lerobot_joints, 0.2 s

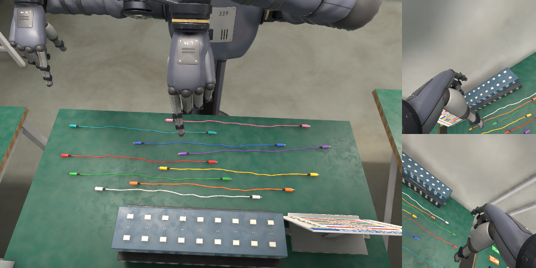R joints -43 81 93 129 97 -100 31, 333 -400 1278, 0 0 -100, 100 0 0, 72, tips 15 -12 123, 15 105 124, 6 44 74, -10 40 66, -21 39 59. L joints 123 6 -82 82 85 -97 76, 505 -69 1360, 0 0 -100, -100 0 0, 72, tips 15 12 123, 15 -105 124, 6 -44 74, -10 -40 66, -22 -39 59. Torso joints 786. Base. Camera 791 -37 1760, -49 1 -87, -2 100 2
{"right_j1.pos": -43.1, "right_j2.pos": 80.9, "right_j3.pos": 92.6, "right_j4.pos": 129.4, "right_j5.pos": 96.7, "right_j6.pos": -100.5, "right_j7.pos": 30.8, "right_grip.pos": 75, "right_thumb_x.pos": 15.1, "right_thumb_y.pos": -12.3, "right_thumb_z.pos": 123.0, "right_index_x.pos": 15.1, "right_index_y.pos": 105.4, "right_index_z.pos": 123.7, "right_middle_x.pos": 6.2, "right_middle_y.pos": 43.6, "right_middle_z.pos": 74.2, "right_ring_x.pos": -9.8, "right_ring_y.pos": 40.1, "right_ring_z.pos": 66.1, "right_little_x.pos": -21.1, "right_little_y.pos": 39.2, "right_little_z.pos": 59.4, "left_j1.pos": 123.1, "left_j2.pos": 5.9, "left_j3.pos": -82.0, "left_j4.pos": 82.1, "left_j5.pos": 85.1, "left_j6.pos": -97.0, "left_j7.pos": 75.6, "left_grip.pos": 75, "left_thumb_x.pos": 15.1, "left_thumb_y.pos": 12.3, "left_thumb_z.pos": 123.0, "left_index_x.pos": 15.1, "left_index_y.pos": -105.5, "left_index_z.pos": 123.7, "left_middle_x.pos": 5.9, "left_middle_y.pos": -43.7, "left_middle_z.pos": 74.1, "left_ring_x.pos": -9.8, "left_ring_y.pos": -40.1, "left_ring_z.pos": 65.9, "left_little_x.pos": -21.7, "left_little_y.pos": -39.3, "left_little_z.pos": 59.3, "t1.pos": 785.8, "forward.pos": 0.0, "left.pos": 0.0, "turn_left.pos": 0.0}

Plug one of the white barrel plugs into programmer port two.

{"right_j1.pos": -44.1, "right_j2.pos": 80.5, "right_j3.pos": 91.1, "right_j4.pos": 129.5, "right_j5.pos": 94.4, "right_j6.pos": -99.1, "right_j7.pos": 30.2, "right_grip.pos": 75, "right_thumb_x.pos": 14.9, "right_thumb_y.pos": -12.0, "right_thumb_z.pos": 123.1, "right_index_x.pos": 15.4, "right_index_y.pos": 105.7, "right_index_z.pos": 124.2, "right_middle_x.pos": 6.2, "right_middle_y.pos": 43.5, "right_middle_z.pos": 74.7, "right_ring_x.pos": -9.6, "right_ring_y.pos": 40.3, "right_ring_z.pos": 66.7, "right_little_x.pos": -20.9, "right_little_y.pos": 39.3, "right_little_z.pos": 59.3, "left_j1.pos": 123.1, "left_j2.pos": 5.8, "left_j3.pos": -82.0, "left_j4.pos": 82.0, "left_j5.pos": 85.1, "left_j6.pos": -97.0, "left_j7.pos": 75.6, "left_grip.pos": 75, "left_thumb_x.pos": 15.1, "left_thumb_y.pos": 12.0, "left_thumb_z.pos": 123.1, "left_index_x.pos": 14.9, "left_index_y.pos": -105.7, "left_index_z.pos": 124.1, "left_middle_x.pos": 6.1, "left_middle_y.pos": -43.0, "left_middle_z.pos": 74.1, "left_ring_x.pos": -9.9, "left_ring_y.pos": -40.1, "left_ring_z.pos": 65.8, "left_little_x.pos": -21.5, "left_little_y.pos": -39.4, "left_little_z.pos": 59.3, "t1.pos": 785.7, "forward.pos": 0.0, "left.pos": 0.0, "turn_left.pos": 0.0}
